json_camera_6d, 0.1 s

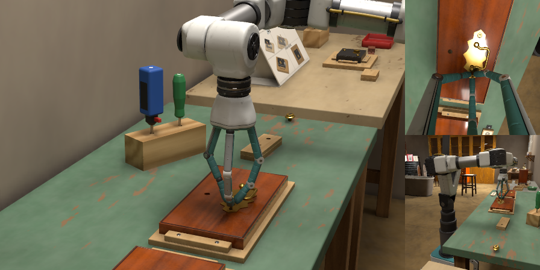R 54 118 1257, 0 94 33, 75 22 -62, 7, tips 0 -10 199, 8 5 199, -9 4 200. Base. Camera 1428, 1 -94 -33
{"arm": {"position": [0.054, 0.118, 1.257], "rotation": [0.659, -0.247, 0.711, 0.752, 0.221, -0.621], "gripper": 0.007, "thumb": [0.000, -0.010, 0.199], "index": [0.008, 0.005, 0.199], "middle": [-0.009, 0.004, 0.200]}, "base": [0.000, 0.000, 0.000]}

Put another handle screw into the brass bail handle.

{"arm": {"position": [0.054, 0.120, 1.258], "rotation": [0.659, -0.247, 0.711, 0.752, 0.221, -0.621], "gripper": 0.000, "thumb": [0.000, -0.005, 0.197], "index": [0.003, 0.001, 0.197], "middle": [-0.003, 0.000, 0.197]}, "base": [0.000, 0.000, 0.000]}
